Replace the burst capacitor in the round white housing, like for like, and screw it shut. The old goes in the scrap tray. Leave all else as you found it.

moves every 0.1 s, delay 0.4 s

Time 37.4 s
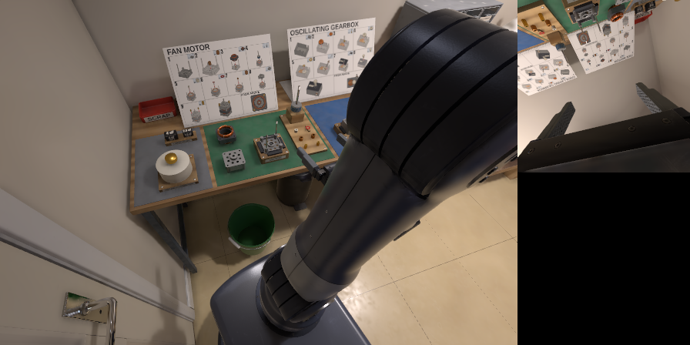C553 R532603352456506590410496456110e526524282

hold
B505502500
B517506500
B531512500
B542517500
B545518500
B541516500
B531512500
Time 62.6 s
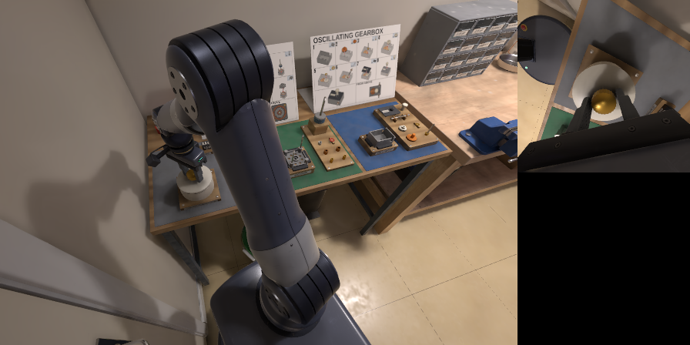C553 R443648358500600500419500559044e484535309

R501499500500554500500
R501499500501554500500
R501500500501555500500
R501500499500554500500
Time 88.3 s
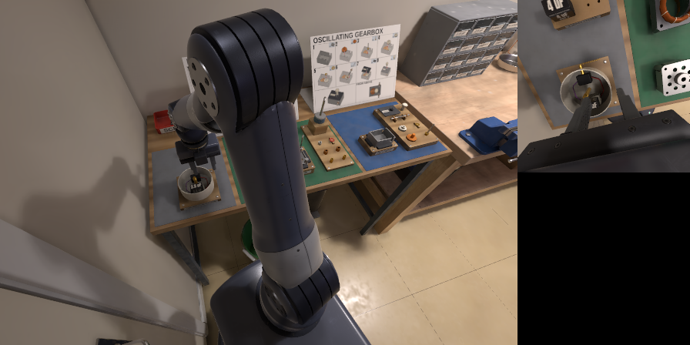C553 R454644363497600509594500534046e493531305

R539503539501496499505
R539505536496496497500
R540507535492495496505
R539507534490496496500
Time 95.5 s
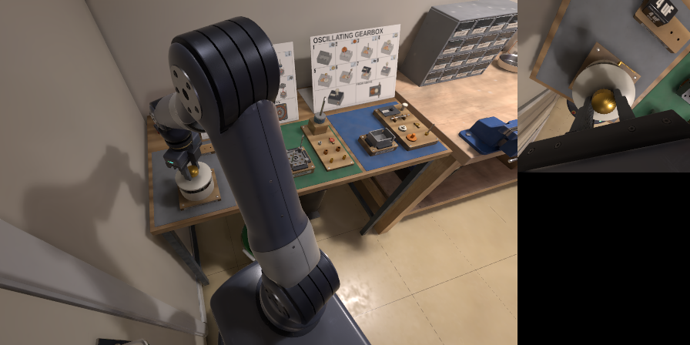C553 R443644358500600500535500594036e486534308

R501501499501548500500
R501501499501549500500
R501501498501550500500
R501501498501550499500
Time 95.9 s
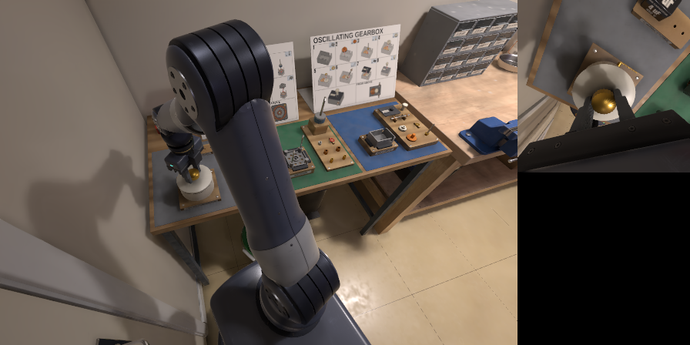C553 R442648358500600500548500588036e484535309

R501501498501550499500
R501501498500549499500
R501500498500550499500
R501500498500551499500
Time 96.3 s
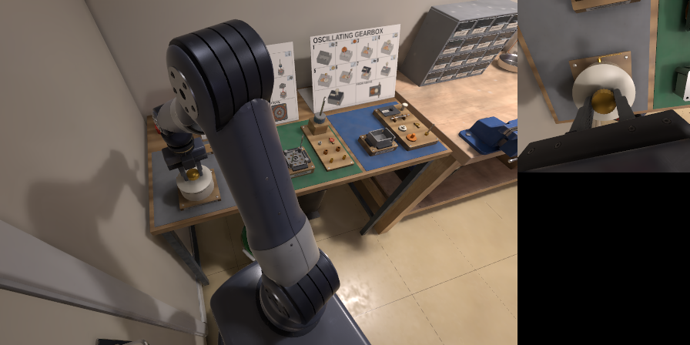C553 R442648358499600500594501534036e484535309

R501500498500550499500
R500500498500550499500
R500500498500550499500
R500500499500550499500
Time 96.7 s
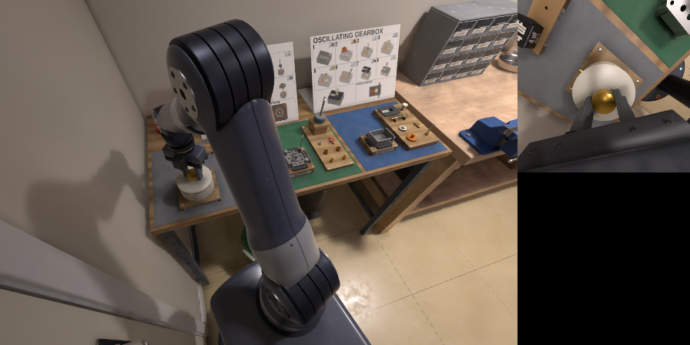C553 R443648358499600500592501461036e484535309

R500500499500549499500
R500500499500550499500
R500500499500549500500
R500500499500547500510
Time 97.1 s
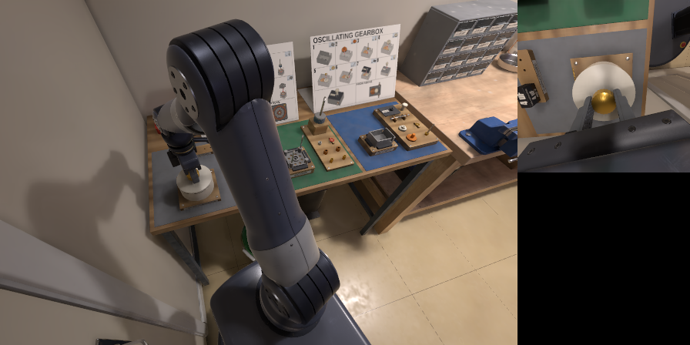C553 R443648358500600500540500408036e484535309

R500500499500530500508
hold
hold
hold
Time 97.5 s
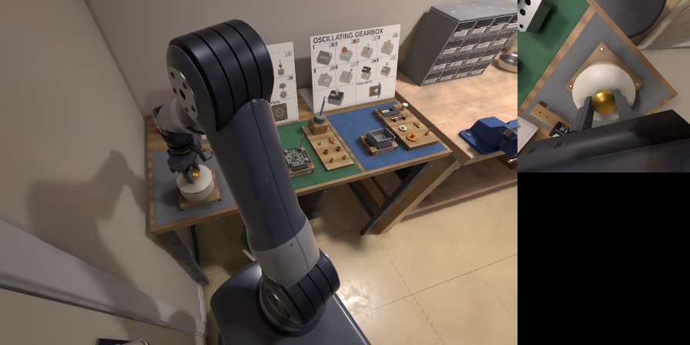C553 R443648358500600500467500405036e484535309

hold
R501499500500478500500
R501499500500455500500
R501500500500448500500
R501500500500448500500
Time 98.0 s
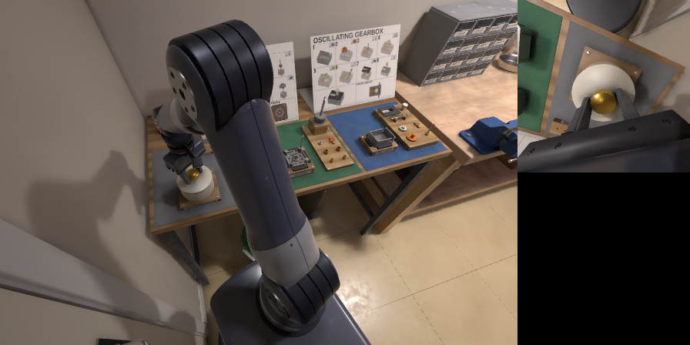C553 R443648358500600500444500417044e484535309

R501499500499447500500
R501499499499446500500
R501500500500447500500
R500500500500448500500
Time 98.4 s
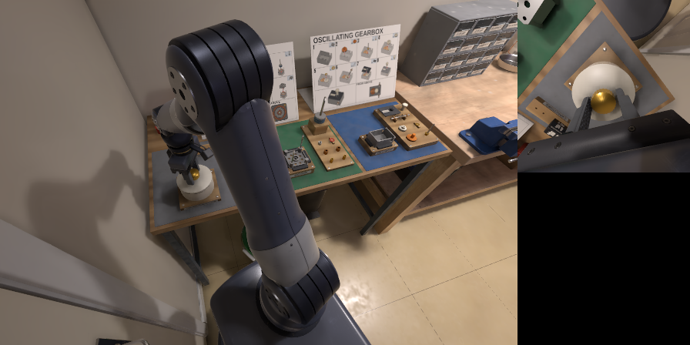C553 R443648358500600500494500400044e484535309

R500499500499447500500
R501499499499447500500
R502499500499446501500
R501500500500447501500
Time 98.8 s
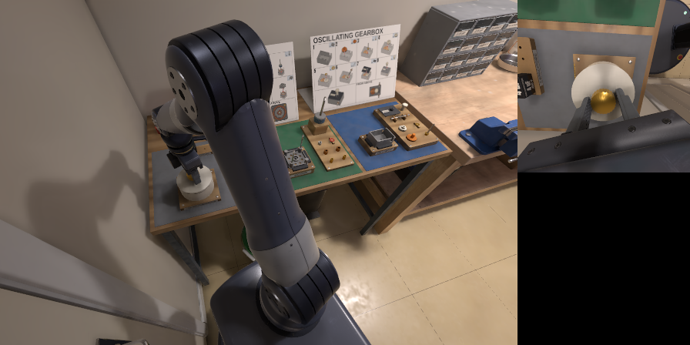C553 R443648358501600500560500420044e484535309

R501500500500447500500
R501499499500447500500
R501499499499447500500
R501499500499446500500
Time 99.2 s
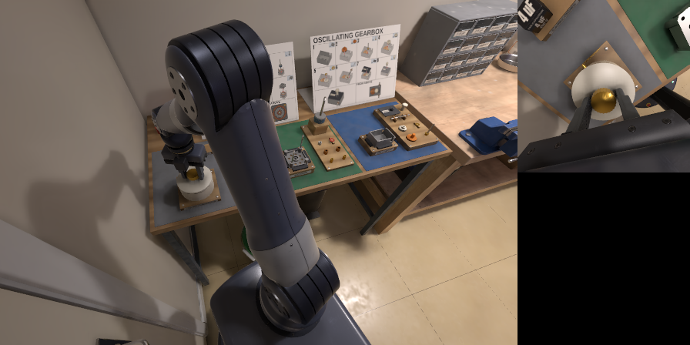C553 R443648358500600500600500498044e484535309

R500500500500447500500
R500500500500447500500
R501499499500447500500
R501499500500447500500
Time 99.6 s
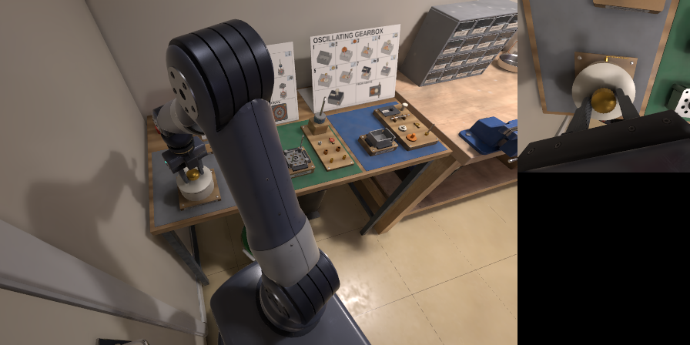C553 R443648358500600500578500563044e484535309

R501500500499448500500
R501500500499447500500
R501499500500447501500
R501499499500446501500
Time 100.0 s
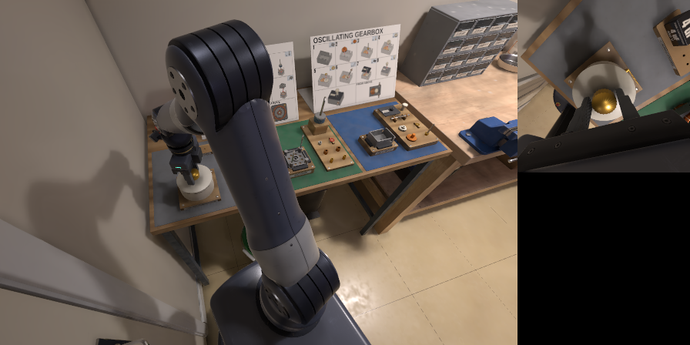C553 R443648358500600500497500600044e484535309

R501499499500447500500
R501500500500447500500
R501500500500447500500
R501499500500451500500
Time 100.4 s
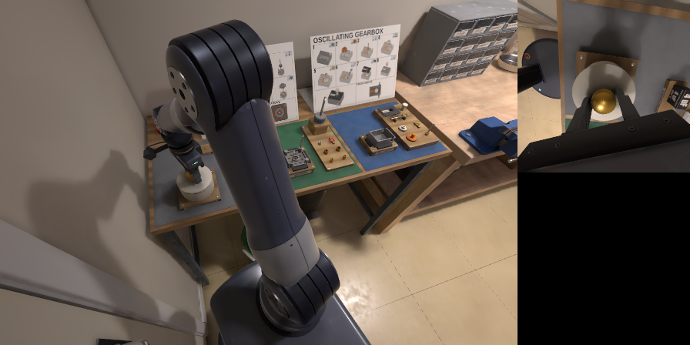C553 R443648358500600500426500568044e484535309

R500499499500470500500
R500499499500489500500
R501500500
R501500500500500500483
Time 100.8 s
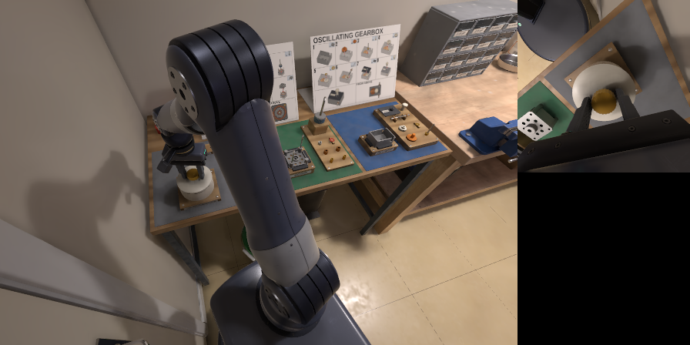C553 R443649358500600500400500493044e484535309

hold
R501499500
hold
hold
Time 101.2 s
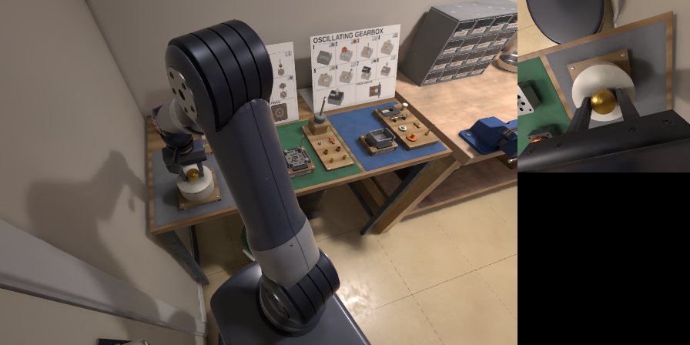C553 R443648358500600500406500467044e484535309

hold
R500499500500523500500
R500499500500545500500
R501499500500553500500
R501499500501554500500
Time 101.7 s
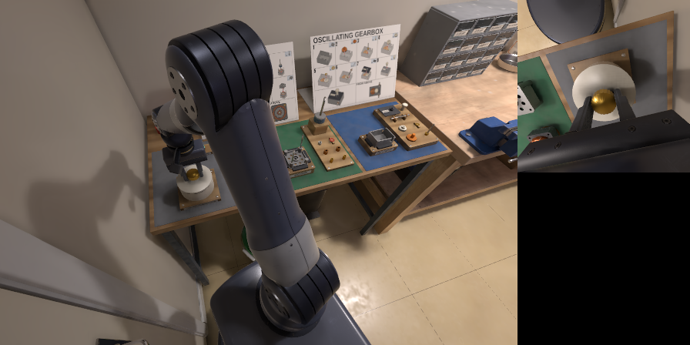C553 R443649358500600500406500467037e484535309

R501499500501553500500
R501499500501554500500
R501499500501554500500
R501499499501552500500
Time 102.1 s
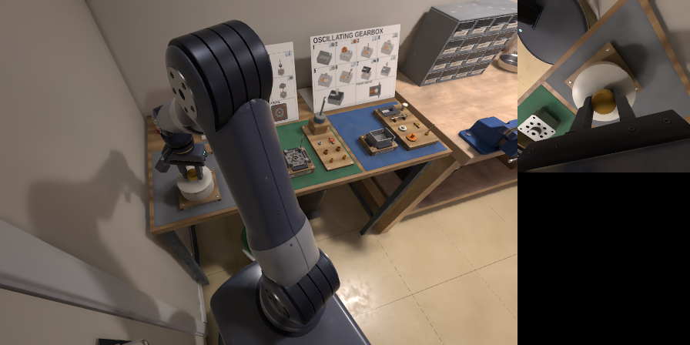C553 R443649358500600499402500519037e484535310

R501499499501553500500
R501499499501553499500
R501499499501553499500
R501499499501553499500
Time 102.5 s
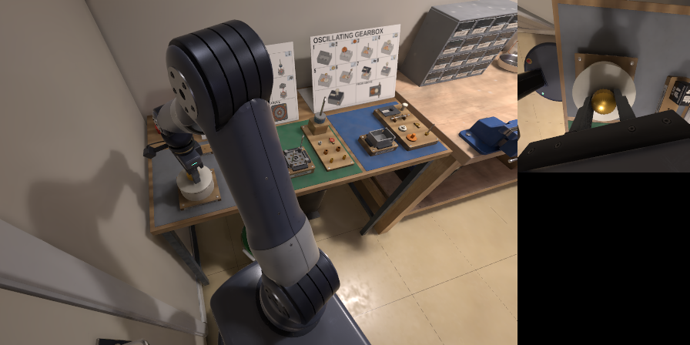C553 R443649358500600499446500584037e484535310

R501499499501553499500
R501499499501553499500
R501499499501554499500
R501499499501554499500
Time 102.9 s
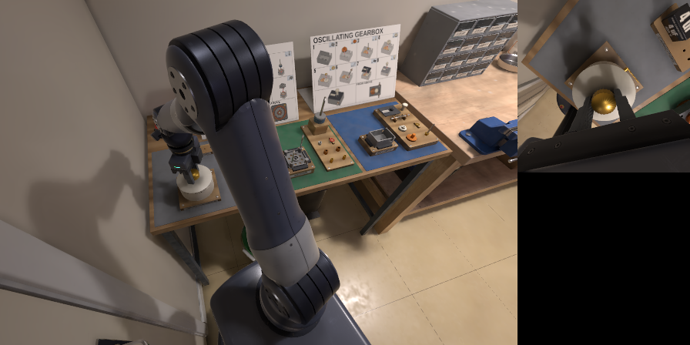C553 R443649358500600499523501597037e484535310

R501499499501553499500
R501499499501552498500
R501499499501553498500
R501499499501553499500
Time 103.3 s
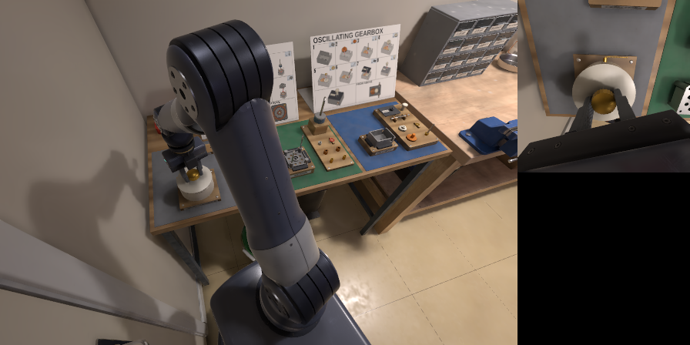C553 R442649358499600499587501550037e484535310

R501499498500553499500
R501499498500552499500
R500499498500553499500
R500499499500553499500
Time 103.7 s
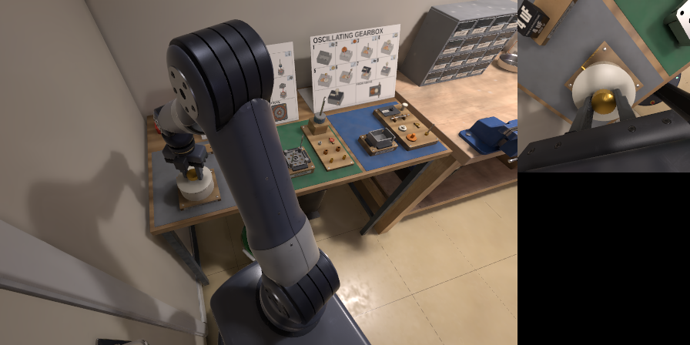C553 R443649358499600500596501472037e484535310

R500499499500552499500
R500499499500553499500
R500499499500554499500
R500499499500550500510
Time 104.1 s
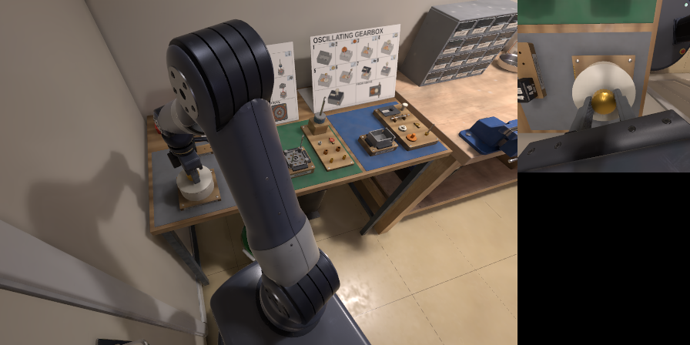C553 R443649358499600500546501411037e484535309

R500499499500531500507
hold
hold
R501500500500500500500
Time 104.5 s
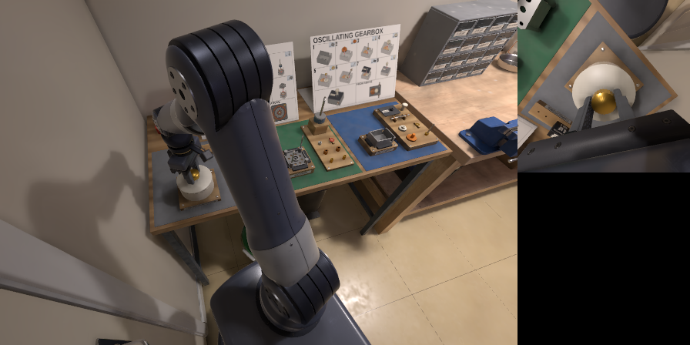C553 R443649358500600500468500405037e484535310

hold
hold
R501499500500477500500
R501499499500455500500
R501499499500447500500
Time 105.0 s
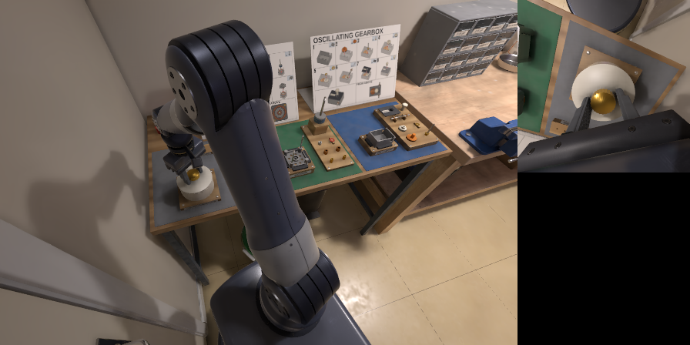C553 R443649358500600500444500417044e484535310

R501500500499447500500
R501500500499447500500
R501499500500447500500
R501499500500447500500
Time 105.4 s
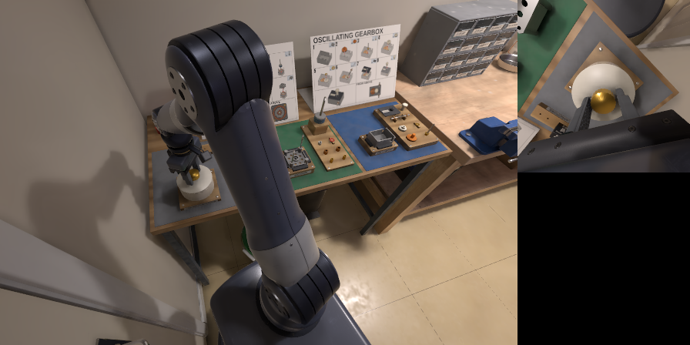C553 R443649358500600500483500401044e484535310

R501499500499446500500
R501500500499447500500
R501500499499447501500
R501500499500447501500
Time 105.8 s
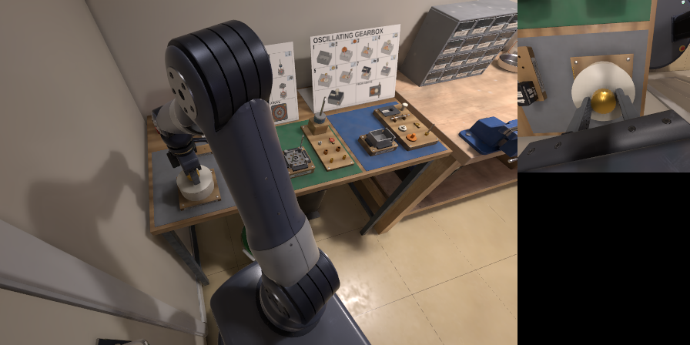C553 R443649358501600500560500420044e484535309

R501499500500446500500
R501499500500446500500
R500499500499447500500
R501499499499447500500
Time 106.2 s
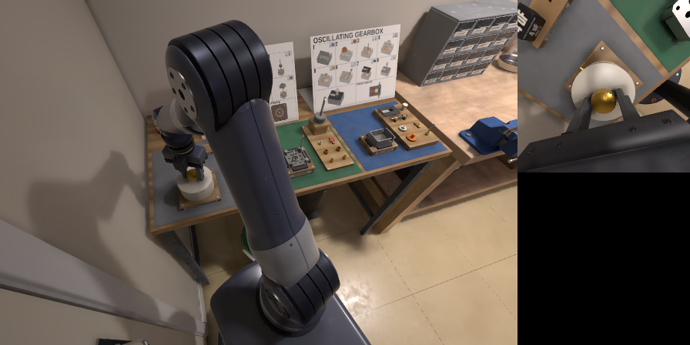C553 R443649358500600500599500487044e484535310

R501500499500448500500
R501500500500448500500
R501499500500447500500
R501499500500447500500
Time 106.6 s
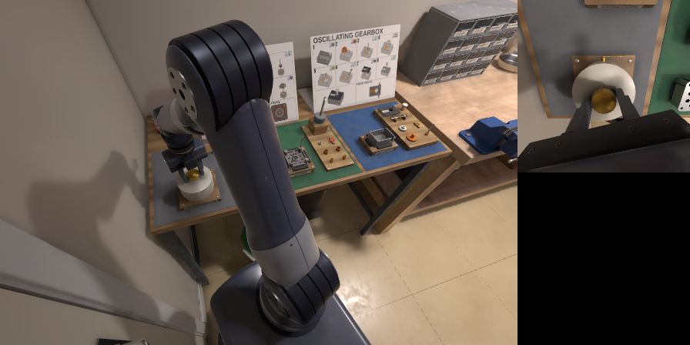C553 R443649358500600500577500564044e484535310

R501499499499447500500
R500500499499448500500
R500500500500448500500
R501499500500447500500
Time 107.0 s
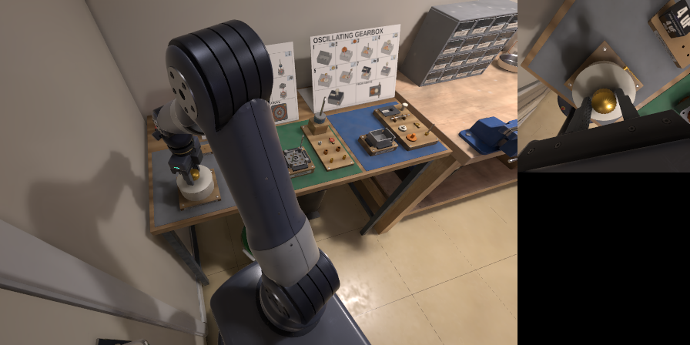C553 R443649358500600500507500600044e484535309

R501499500500447500500
R501499500499447501500
R501500500499446501500
R501500500500448500500
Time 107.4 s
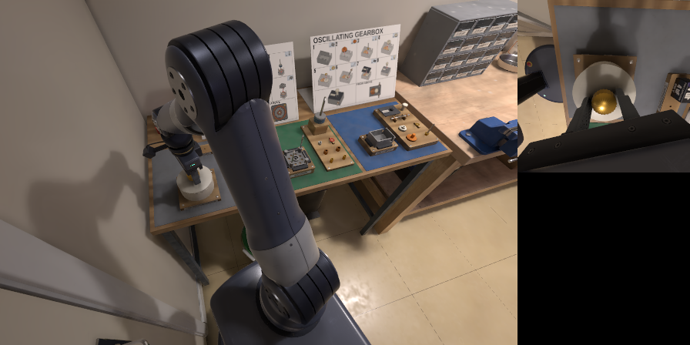C553 R443649358500600500434500575044e484535310

R501499499500451500500
R501499499500469500500
R501500500500489500500
hold
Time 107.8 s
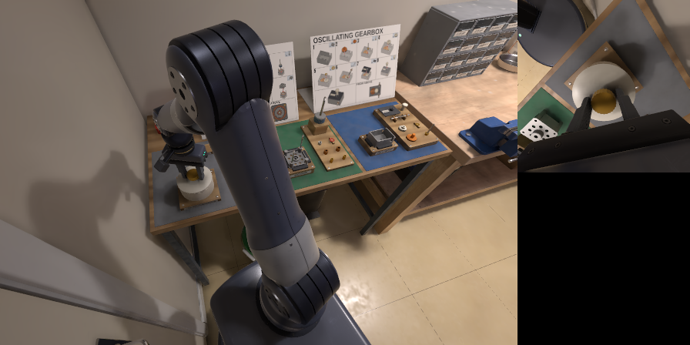C553 R443649358500600499400500504044e484535310

R501499500500500500483
hold
hold
hold
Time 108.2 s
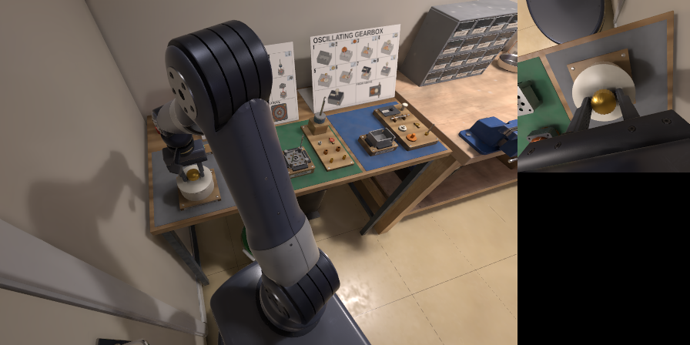C553 R443649358500600500406500467044e484535310

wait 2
R500500499500523501500
R500500499501545500500
R501500499501552500500
R501500500501553500500
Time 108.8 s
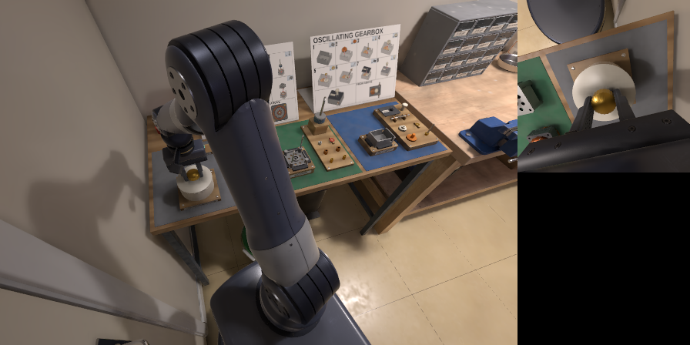C553 R443649358501600500406500467036e484535310

R501500500501553500500
R501500500501552500500
R501500499501553500500
R501500499501553500500
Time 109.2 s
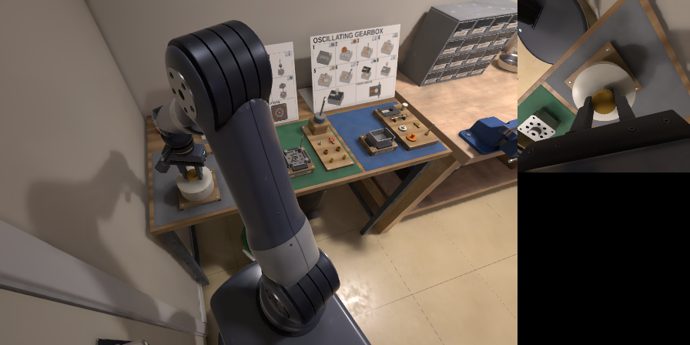C553 R443649358500600500402500519036e484535310

R501500499501553500500
R501500499501552500500
R501500499501553500500
R501500499501553499500
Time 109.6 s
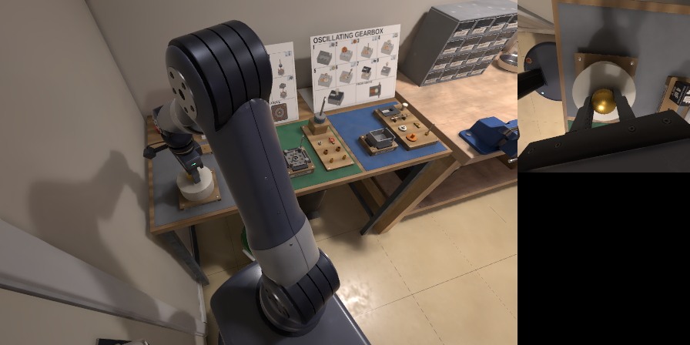C553 R443649358500600499438501578036e484536310

R501500499501553499500
R501500499501553499500
R501500499501552499500
R501500499501553499500
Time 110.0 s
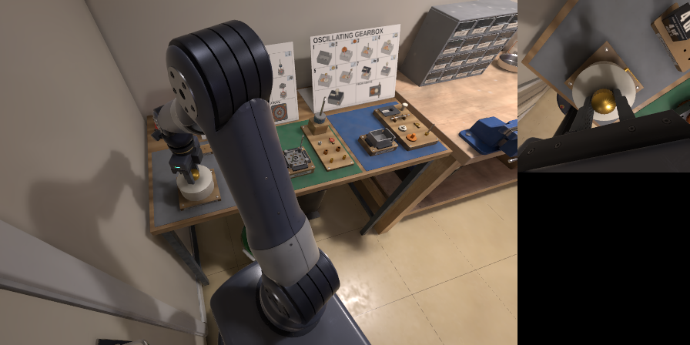C553 R443649358499600499524501597036e484536310

R501500499501554499500
R501500499501553499500
R501500499501554499500
R501500499500553499500
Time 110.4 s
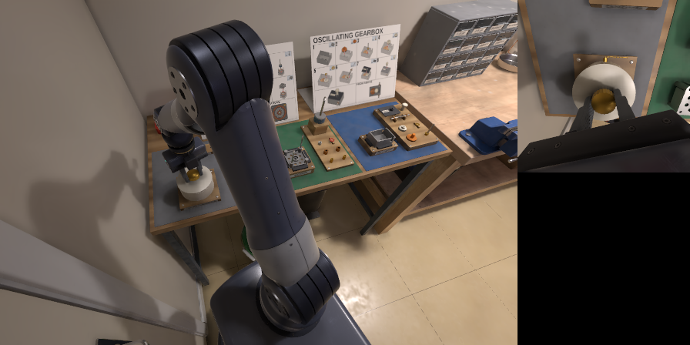C553 R442649358499600499586501551036e484535310

R501500499500553499500
R501500499500553499500
R501500499500552499500
R501500499500553499500
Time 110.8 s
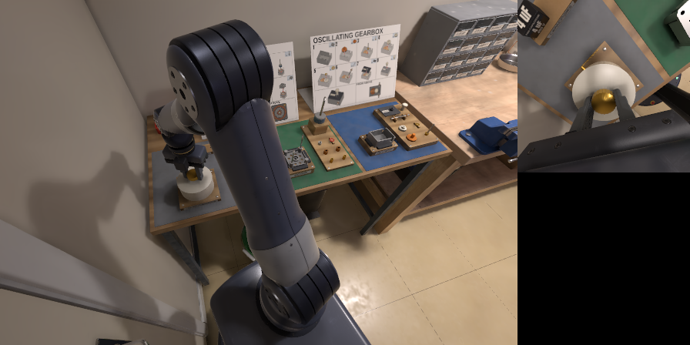C553 R443649358499600500596501472036e484535310

R500500499500553499500
R500500499500554499500
R500500499500554500500
R500500499500550500510
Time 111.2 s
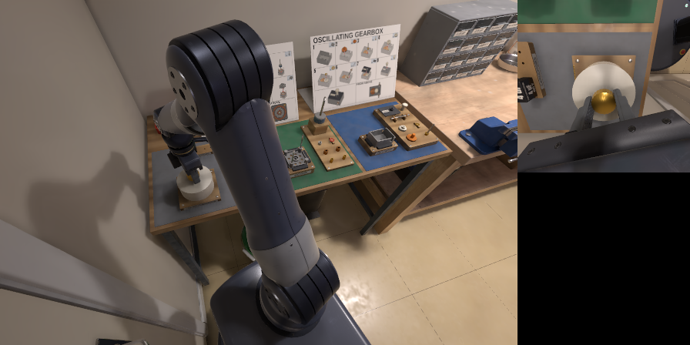C553 R443649358499600500547501412036e484535310

R500500499500531500508
hold
R501499500
R501499500500500500500
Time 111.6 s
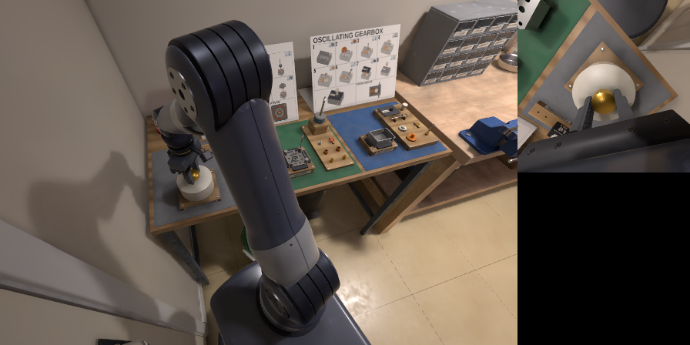C553 R443649358500600500468500405036e484535310

R501499500
hold
hold
R501499500500477500500
R501499500500455500500
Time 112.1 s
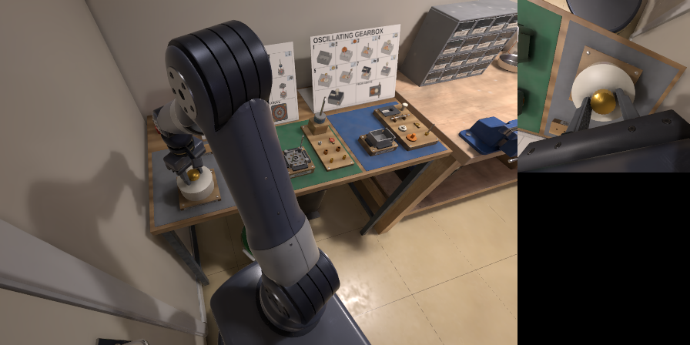C553 R443649358500600500444500417044e484536310

R501500500500448500500
R501500500500447500500
R501499499499445500500
R501499499499446500500
R501500500500446501500
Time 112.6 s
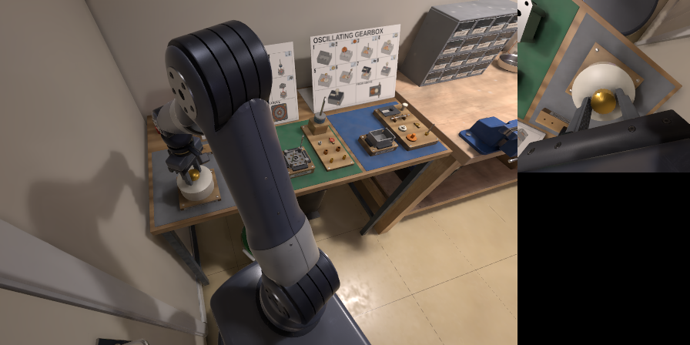C553 R443649358500600500474500403044e484536310

R501500500500447501500
R501499500499447500500
R501499500499446499500
R501500500500446500500
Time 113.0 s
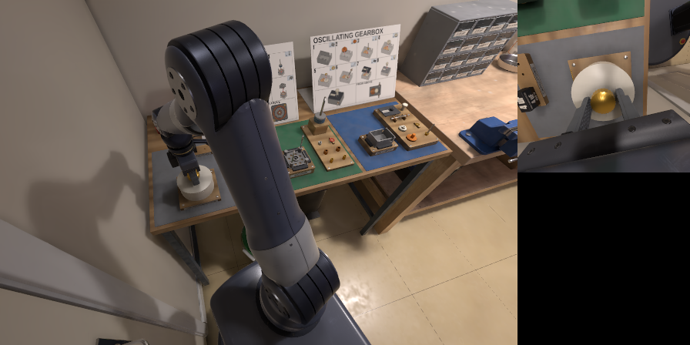C553 R443649358501600500553500415044e484536310

R500500499500446500500
R501499499499447500500
R501499500499446500500
R501499500500446500500
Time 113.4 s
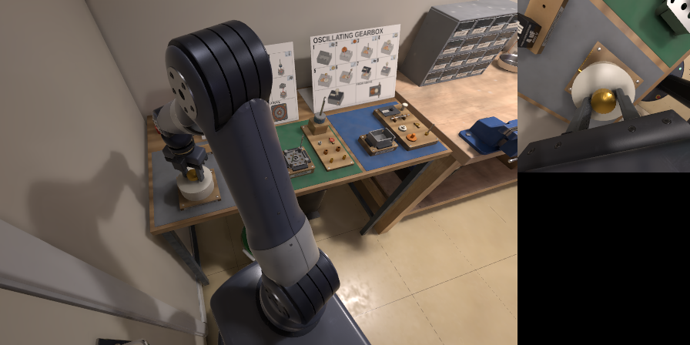C553 R443649358500600500598500479044e484536310

R501500500500447500500
R501500499499446500500
R501499500499446500500
R501499500500447501500
